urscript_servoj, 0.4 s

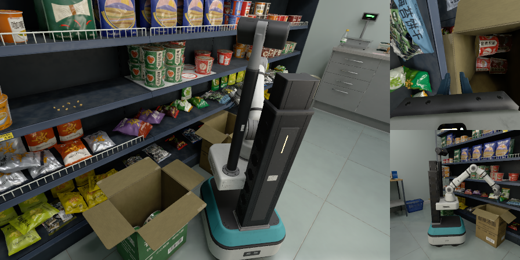R joints 15 43 93 45 35 1, 708 -76 578, 37 32 -87, -69 -53 -49, 22. Torso joints 176. Base. Camera -870 520 1330, 84 -17 -52, -16 -98 8
servoj([0.2562, 0.7497, 1.6263, 0.7889, 0.6078, 0.0245])
rq_move(203)
set_torso([0.176])
set_base([0.000, 0.000, 0.0000])

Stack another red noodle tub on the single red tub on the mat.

servoj([0.2860, 0.9492, 1.5107, 0.6011, 0.5474, 0.1240])
set_base([0.000, 0.000, -0.0004])
